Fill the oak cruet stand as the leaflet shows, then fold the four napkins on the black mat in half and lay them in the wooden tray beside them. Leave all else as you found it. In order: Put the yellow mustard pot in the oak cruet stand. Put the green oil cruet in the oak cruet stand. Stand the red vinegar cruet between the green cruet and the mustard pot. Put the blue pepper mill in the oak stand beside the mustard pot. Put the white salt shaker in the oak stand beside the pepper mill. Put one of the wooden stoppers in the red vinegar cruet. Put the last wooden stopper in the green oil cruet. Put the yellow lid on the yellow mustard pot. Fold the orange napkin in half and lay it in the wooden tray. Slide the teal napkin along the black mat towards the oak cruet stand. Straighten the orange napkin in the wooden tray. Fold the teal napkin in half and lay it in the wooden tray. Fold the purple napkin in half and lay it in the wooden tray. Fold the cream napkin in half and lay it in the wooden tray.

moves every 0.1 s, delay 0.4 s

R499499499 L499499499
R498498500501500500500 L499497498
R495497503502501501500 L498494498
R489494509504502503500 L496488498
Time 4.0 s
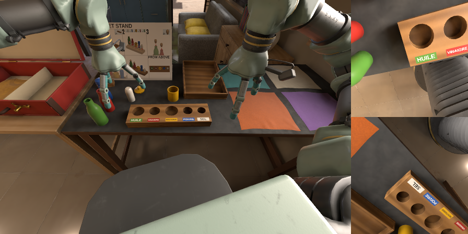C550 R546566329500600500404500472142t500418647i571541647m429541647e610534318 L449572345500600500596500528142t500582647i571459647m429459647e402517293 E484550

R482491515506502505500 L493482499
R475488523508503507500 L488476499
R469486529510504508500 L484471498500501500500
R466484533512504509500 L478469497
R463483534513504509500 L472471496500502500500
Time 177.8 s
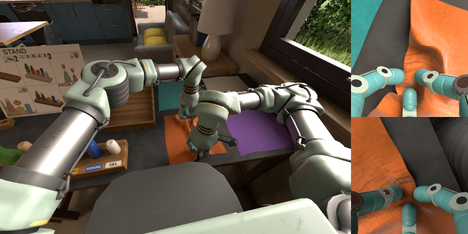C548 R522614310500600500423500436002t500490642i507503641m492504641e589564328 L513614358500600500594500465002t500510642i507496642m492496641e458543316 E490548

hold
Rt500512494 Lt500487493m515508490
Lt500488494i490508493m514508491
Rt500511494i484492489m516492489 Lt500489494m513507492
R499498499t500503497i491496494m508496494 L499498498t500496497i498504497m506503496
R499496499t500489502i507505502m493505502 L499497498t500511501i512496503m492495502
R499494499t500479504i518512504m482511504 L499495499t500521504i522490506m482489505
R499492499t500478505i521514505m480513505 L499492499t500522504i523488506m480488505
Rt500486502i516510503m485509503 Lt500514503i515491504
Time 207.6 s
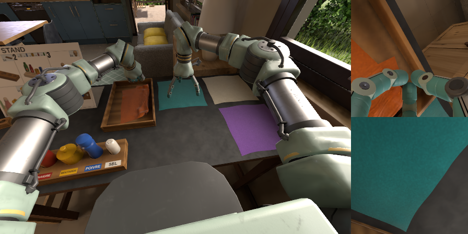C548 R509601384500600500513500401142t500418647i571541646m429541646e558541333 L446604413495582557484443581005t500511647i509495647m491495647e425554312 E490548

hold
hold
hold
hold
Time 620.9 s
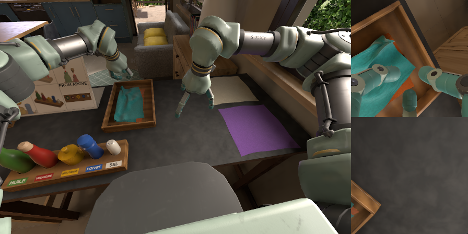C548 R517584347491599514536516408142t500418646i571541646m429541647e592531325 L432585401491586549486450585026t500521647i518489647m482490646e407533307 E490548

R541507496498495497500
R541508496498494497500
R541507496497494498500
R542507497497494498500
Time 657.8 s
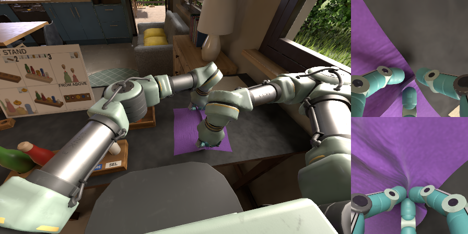C548 R528614319499599512507512401004t500487647i508503646m493502646e597550325 L526613372499594534494465594017t500517646i514492646m486492646e466554315 E490548

Li497502500m503502500
Li496502500
Lm503502500
Li495502498m504502499
Li495503498m504502499
Li495503498m504503499
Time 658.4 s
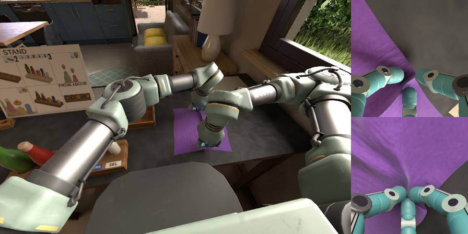C548 R528614319499599512507512401004t500487647i508503646m493502646e597550325 L526613371499594535494465594017t500517646i514492647m486492647e466554315 E490548

Li496503499m504503499
Li496502499m505503499
Lm505502498
Lm505502498
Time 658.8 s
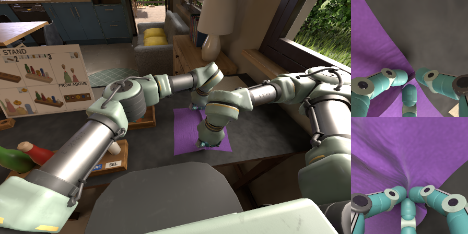C548 R528614319499599512507512401004t500487647i508503646m493502646e597550325 L526613371499594535494465594010t500517646i508495646m490494646e466554315 E490548

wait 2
R499498499 L499497499
R499496499 L499496499
R499494499 L498493499
R498492499 L498491499
R498490500 L498489499
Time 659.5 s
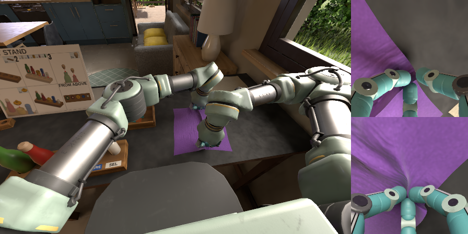C548 R528614319499599512507512401004t500487647i508503646m493502646e597550325 L526613371499594535494465594008t500518647i507497646m491496646e466554315 E490548

R498488500 L498489499
R498488500 L498488499
R498488499 L497488500
R498489500 L498488500
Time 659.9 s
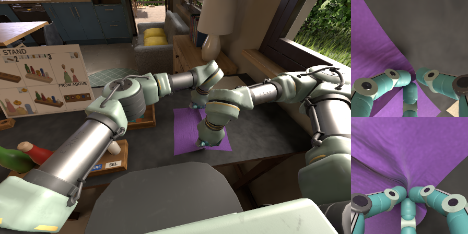C548 R528612319499599512507512401004t500487647i508503646m493502646e596549325 L526611372499594535494465594008t500518647i507497646m491496646e466553315 E490548

R498489500 L498489500
R498491500 L498491499
R498493499 L498493499
R499496499
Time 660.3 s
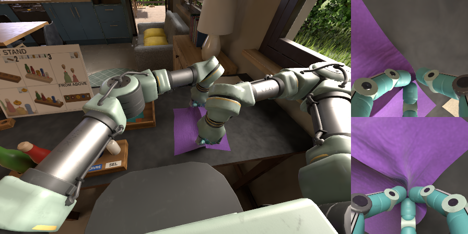C548 R528609319499599512507512401004t500487647i508503646m493502646e596547325 L525607372499594535494465594008t500518647i507497646m491496646e465551315 E490548

hold
hold
hold
hold
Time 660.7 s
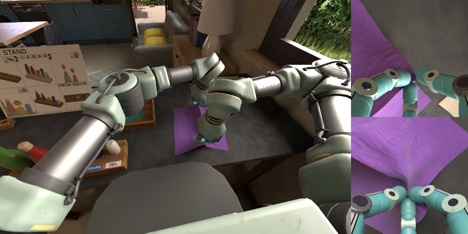C548 R527607319499599512507512401004t500487647i508503646m493502646e596545325 L525605372499594535494465594008t500518647i507497646m491496646e465549315 E490548

hold
hold
hold
hold
R499497499 L499497498
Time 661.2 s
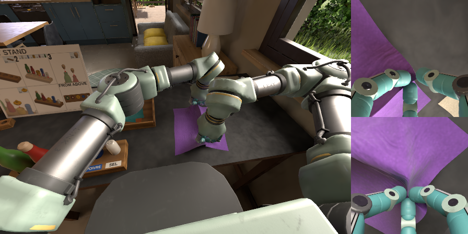C548 R527606319499599512507512401004t500487647i508503646m493502646e596545325 L525605372499594535494465594008t500518647i507497646m491496646e465549315 E490548

R499495499 L499496498
R498492499 L497492499
R498489499 L496489499
R497486500501499501500 L495485500501499499500
R496483501 L495483500
R496481501501499501500 L494481500
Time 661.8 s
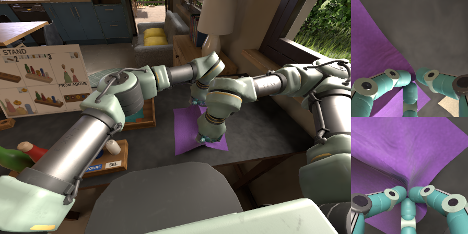C548 R527606319499599512507512401004t500487647i508503646m493502646e596545325 L525604372499594535494465594008t500518647i507497646m491496646e465549315 E490548

R496479501501499501500 L494480501501499499500
R496479501 L493479501
R496479500501499501500 L493479500501499499500
R496479500 L493479500
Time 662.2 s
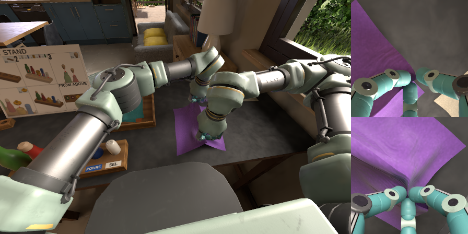C548 R527601320498599513508513401004t500487647i508503646m493502646e596542325 L523600372499593535493465593008t500518647i507497646m491496646e463546315 E490548

R496478500501500501500 L494479500502500499500
R496478501501500501500 L494479500
R496479501501499501500 L494479501502499500500
R496479501501499501500 L493479501
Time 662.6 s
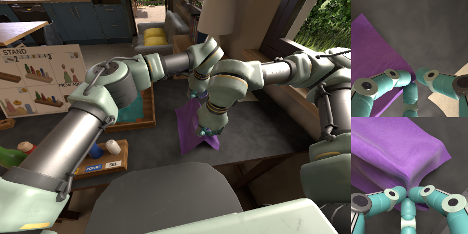C548 R525595320497599514509514401004t500487647i508503646m493502646e595538325 L521593373500593536492464593008t500518647i507497646m491496646e461542315 E490548

R496479501501499501500 L493479501501499499500
R496479501501499501500 L493479501501499499500
R496479501501499501500 L493479500501499499500
R494480502 L492481501502499499500
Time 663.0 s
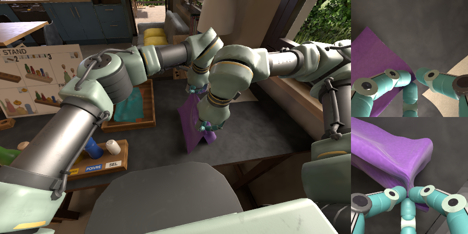C548 R524588321496599515509515402004t500487647i508503646m492502646e595534324 L520587374500592538491462592008t500518647i507497646m491496646e460538315 E490548

R493482503501499501500 L490482503
R490484505502499501500 L488485505502499499500
R488487507502499501500 L485487507502499499500
R486489509502499501500 L483489509503499499500
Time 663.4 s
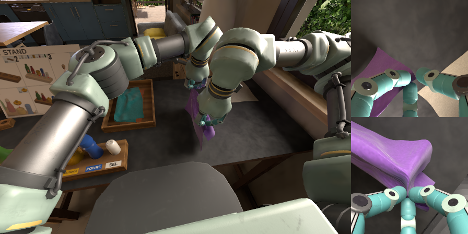C548 R523582322495599516510516402004t500487647i508503646m493502646e595530323 L518581374500592539490461592007t500518647i508497646m491496646e458534315 E490548

R484491511503499501500 L481491510503499499500
R482492511503499502500 L480492511503499499500e487504502
R482493512503499502500 L479492511503499499500
R482493511 L479493511503498499500
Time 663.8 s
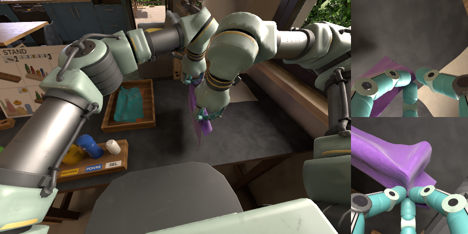C548 R520578324493598517511518402004t500487647i508503646m493502646e592528324 L514577377501591541489459591007t500518647i508497646m491496646e454532315 E490548

R482492512503499501500 L479493511503498499500
R482492511503499501500 L480493511503498500500
R482492512503499502500 L479493511503499499500
R482493512 L480492511503499499500
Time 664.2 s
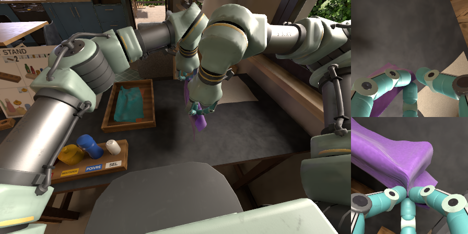C548 R515575329491598520511521403004t500487647i508503646m493502646e588526326 L507575381501590544487456589008t500518647i508497646m491496646e449532315 E490548

R482493512502499502500 L479493511503499499500
R482493511503499501500 L480493511503499499500
R482493512503499501500 L480493512503498499500
R483494512503499501500 L480494513503498499500
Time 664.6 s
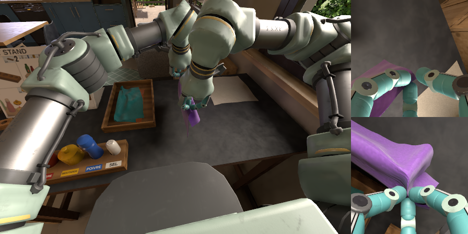C548 R509573333489597522512524404004t500487647i508503646m493502646e584525327 L501573385501588547485454587007t500518647i508497646m491496646e445532315 E490548

R483495514 L480495513503499499500
R483496514502499501500 L481496514503499499500
R484497515502500501500 L481497515503499499500
R484497516502500501500 L482498515503499499500
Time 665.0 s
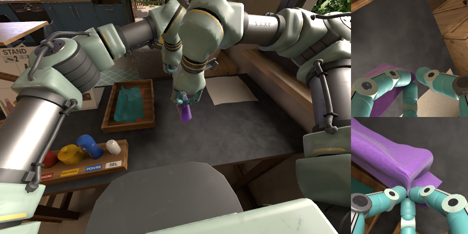C548 R503571337488596525513526404004t500487647i508503646m493502646e579524328 L495571389501587550483451586007t500518647i508497646m491496646e441532315 E490548

R484498516502500501500 L483498515503499499500
R484498517 L483498516
R484499516502500501500 L483498516502499499500
R485499517 L482499516502499499500
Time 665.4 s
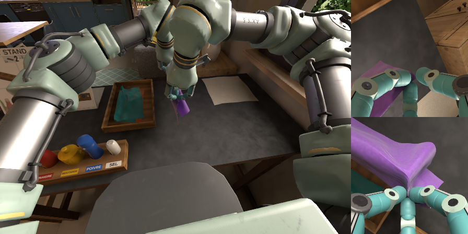C548 R498571342487596526513528405004t500487647i508503646m493502646e575523329 L489570395501585552482449584007t500517647i508498646m491496646e438533315 E490548

R485499516502500500500 L483499516503499498500
R484498517502499500500 L482499516
R484498517502499501500 L482499516503499498500
R484498517502499501500 L483499516
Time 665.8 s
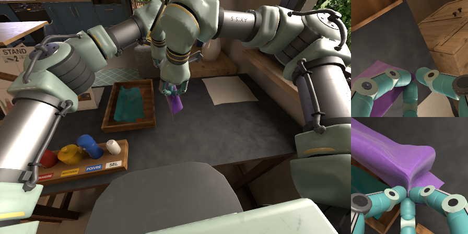C548 R493571348486595528513530405003t500487647i508503646m493502646e571524331 L484570400502584554480447583007t500517647i508498646m491496646e438534315 E490548

R485499516502500501500 L483499516502499499500
R485499516 L484498516502499499500
R485499515502500500500 L484498515503499499500
R487498514502500500500 L486498513502499499500
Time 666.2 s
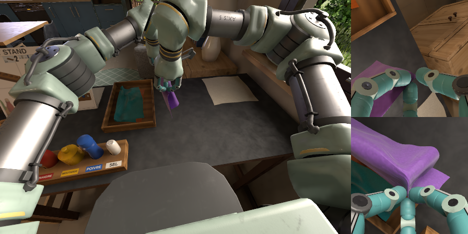C548 R488571354485594529513531406003t500487647i508503646m493502646e566524331 L478570406503583556479445581007t500517647i508498646m491496646e437535315 E490548

R489498511 L488499510502499499500
R492498508 L491499507
R494499505501500501500 L494499504
L496498501
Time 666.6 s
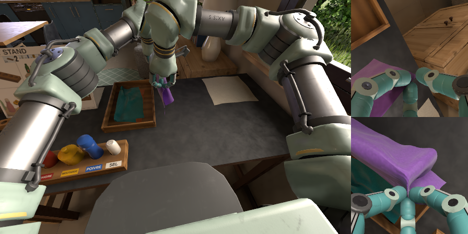C548 R484571359485594531513533406003t500487647i508503646m493502646e561524332 L473570412503581558477444580007t500517647i508498646m491496646e439536316 E490548

hold
hold
R500498499
hold
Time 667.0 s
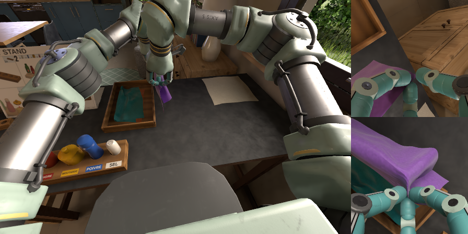C548 R481571362485594532513534407003t500487647i508503646m493502646e559524332 L471570414503581559477443579007t500517647i508498646m492496646e441536316 E490548

hold
hold
hold
L500499497
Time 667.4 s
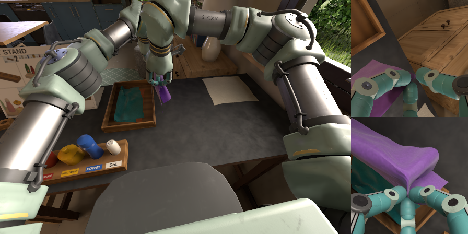C548 R481571362484593532513534407003t500487647i508503646m493502646e559524332 L471570414503581559477443579007t500517647i508498646m492496646e441536316 E490548

hold
hold
L500499497
hold
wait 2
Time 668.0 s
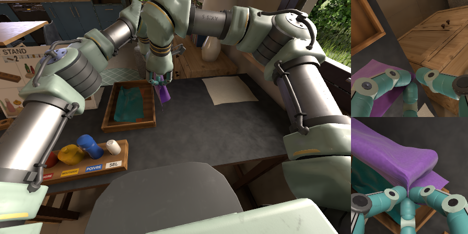C548 R481570362484593532513534407003t500487647i508503646m493502646e559524332 L471570414503581559477443579007t500517647i508498646m492496646e441536316 E490548

hold
hold
hold
hold
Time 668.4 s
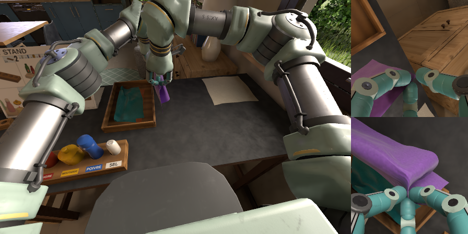C548 R481570362484593532513534407003t500487647i508503646m493502646e559524332 L471570414503581559477443579007t500517647i508498646m492496646e440536316 E490548

hold
hold
hold
hold
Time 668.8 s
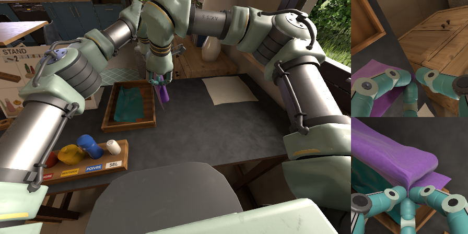C548 R481570362484593532513534407003t500487647i508503646m493502646e559524332 L471570414503581559477443579007t500517647i508498646m492496646e440536316 E490548

hold
hold
hold
hold
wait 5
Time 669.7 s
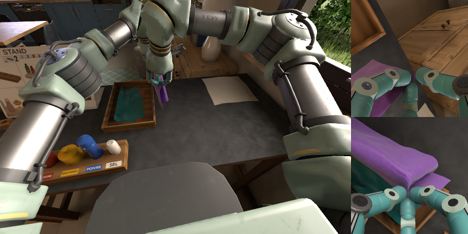C548 R481570362484593532513534407003t500487647i508503646m493502646e559524332 L471570414503581559477443579007t500517647i508498646m492496646e440536316 E490548

hold
hold
hold
hold
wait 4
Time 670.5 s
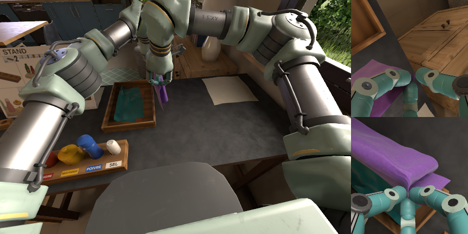C548 R481570362484593532513534407003t500487647i508503646m493502646e559524332 L471570414503581559477443579007t500517647i508498646m492496646e440536316 E490548

hold
hold
hold
hold
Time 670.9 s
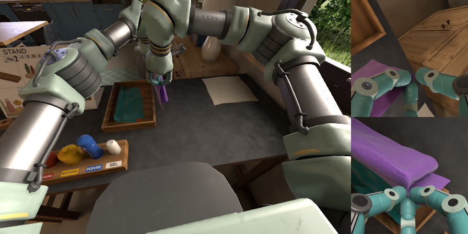C548 R481570362484593532513534407003t500487647i508503646m493502646e559524332 L471570414503581559477443579007t500517647i508497646m492496646e440536316 E490548

hold
hold
hold
hold
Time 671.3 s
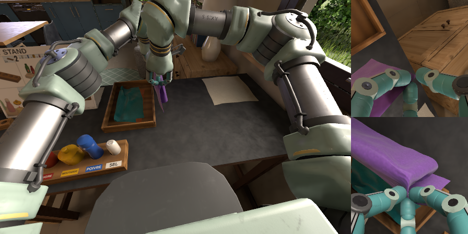C548 R481570362484593532513534407003t500487647i508503646m493502646e559524332 L471570414503581559477443579007t500517647i508497646m492496646e440536316 E490548

hold
hold
hold
hold
hold
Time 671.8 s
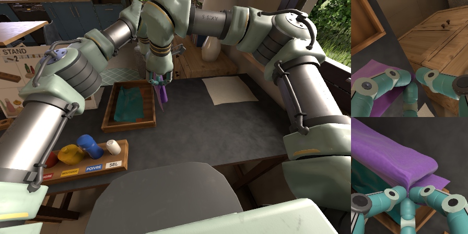C548 R481570362484593532513534407003t500487647i508503646m493502646e559524332 L471570414503581559477443579007t500517647i508497646m492496646e440536316 E490548

hold
hold
hold
hold
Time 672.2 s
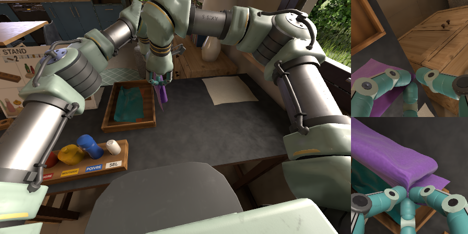C548 R481570362484593532513534407003t500487647i508503646m493502646e559524332 L471570414503581559477443579007t500517647i508497646m492496646e440536316 E490548

hold
hold
hold
hold
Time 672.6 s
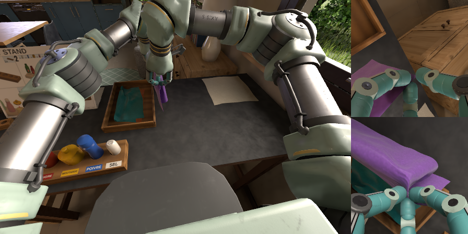C548 R481570362484593532513534407003t500487647i508503646m493502646e559524332 L471570414503581559477443579007t500517647i508497646m492496646e440536316 E490548

hold
hold
hold
hold
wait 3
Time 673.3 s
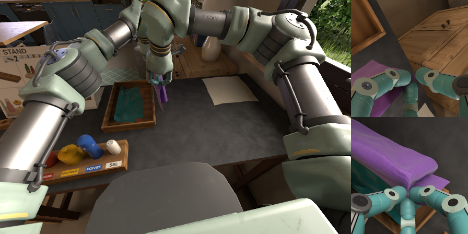C548 R481570362484593532513534407003t500487647i508503646m493502646e559524332 L471570414503581559477443579007t500517647i508497646m492496646e440536316 E490548

hold
hold
hold
hold
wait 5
